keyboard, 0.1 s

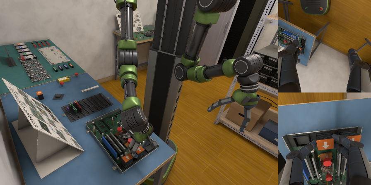R 49 661 490, -7 100 -6, -76 -9 -64, 33, tips 0 -24 143, 12 26 146, -12 26 146. L 406 473 533, -32 95 -3, 81 25 -53, 126, tips 0 75 145, 12 -74 147, -12 -74 146. Base. Camera 702, 4 57 82, 100 -7 0

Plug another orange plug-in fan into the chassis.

R> w1 x15
